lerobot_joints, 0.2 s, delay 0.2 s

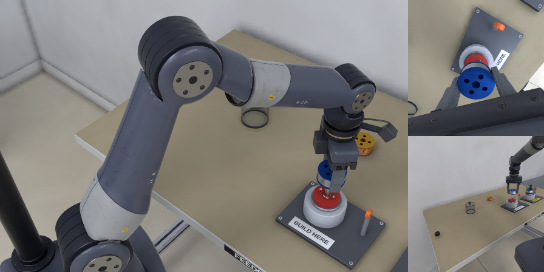R joints 3 35 77 0 68 21, 546 -22 133, 1 0 -100, -41 -91 -1, 57. Torso joints 516. Base. Camera 49 -527 891, 29 66 -69, 90 -43 -4
{"j1.pos": 2.7, "j2.pos": 34.6, "j3.pos": 76.9, "j4.pos": 0.3, "j5.pos": 67.8, "j6.pos": 21.1, "grip.pos": 52, "t1.pos": 516.3, "forward.pos": 0.0, "left.pos": 0.0, "turn_left.pos": 0.0}

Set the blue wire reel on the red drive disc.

{"j1.pos": 2.6, "j2.pos": 36.6, "j3.pos": 79.0, "j4.pos": 0.3, "j5.pos": 63.7, "j6.pos": 21.2, "grip.pos": 43, "t1.pos": 516.3, "forward.pos": -0.1, "left.pos": -0.2, "turn_left.pos": 0.0}
